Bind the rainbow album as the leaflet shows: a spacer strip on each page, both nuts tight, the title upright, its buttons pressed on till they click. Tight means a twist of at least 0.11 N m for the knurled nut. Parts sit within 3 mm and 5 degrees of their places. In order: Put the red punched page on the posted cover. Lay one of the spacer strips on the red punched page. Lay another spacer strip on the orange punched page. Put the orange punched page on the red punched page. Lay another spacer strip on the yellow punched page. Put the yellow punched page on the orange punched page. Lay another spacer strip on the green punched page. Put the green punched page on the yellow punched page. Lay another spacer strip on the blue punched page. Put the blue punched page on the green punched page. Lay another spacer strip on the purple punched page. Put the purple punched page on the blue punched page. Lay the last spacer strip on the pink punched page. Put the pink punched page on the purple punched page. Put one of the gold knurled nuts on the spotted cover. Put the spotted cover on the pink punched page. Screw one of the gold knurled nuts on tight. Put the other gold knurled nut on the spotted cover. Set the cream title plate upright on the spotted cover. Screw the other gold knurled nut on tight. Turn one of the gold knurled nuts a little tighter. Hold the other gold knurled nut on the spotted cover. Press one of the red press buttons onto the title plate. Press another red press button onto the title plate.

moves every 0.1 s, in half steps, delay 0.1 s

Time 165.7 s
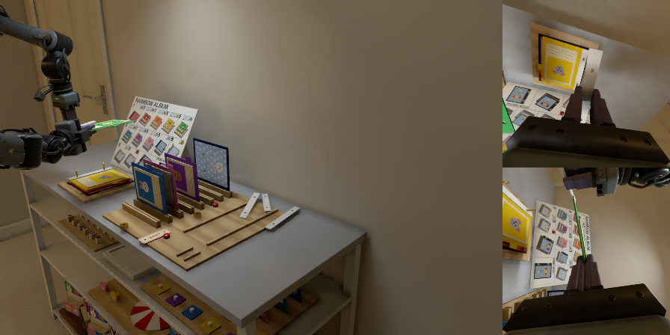C520 R373574558521503598490401506005e333544425 L338589604509599508425501566019e272496631

B508534482
B506526486
B504518490
B502510495
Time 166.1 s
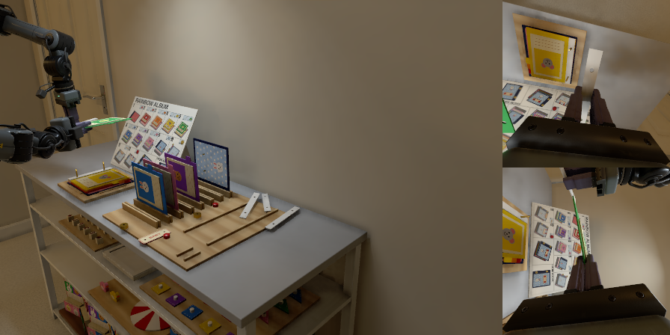C520 R367574566526503596490401506005e322544434 L335589614509599508429501570019e271496642

hold
hold
hold
hold
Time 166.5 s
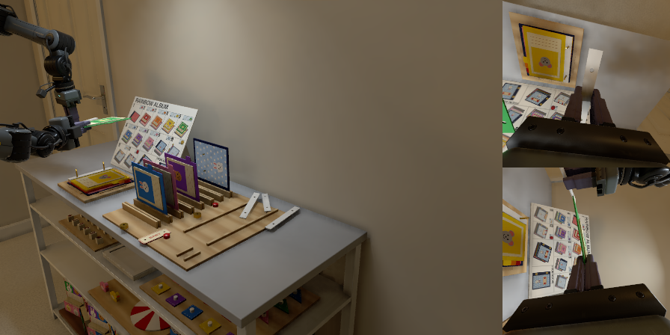C520 R367574567527503596490401506005e322544434 L335589614509599507429501571019e271496643

hold
R494520504 L502510500
R491542507 L504522500498500502500
R487556511 L504532500496500504500
